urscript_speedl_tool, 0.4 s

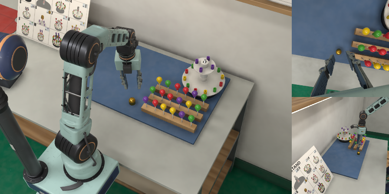R -129 1288 1086, 2 100 4, 100 -2 -5, 42. Base. Camera 1421, -4 78 62, 100 6 0

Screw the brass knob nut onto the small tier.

speedl(in_tool([-0.012, -0.034, 0.065, 0.05, -0.07, -0.32]), a=5)
rq_move(177)
set_base([0.000, 0.000, 0.000])
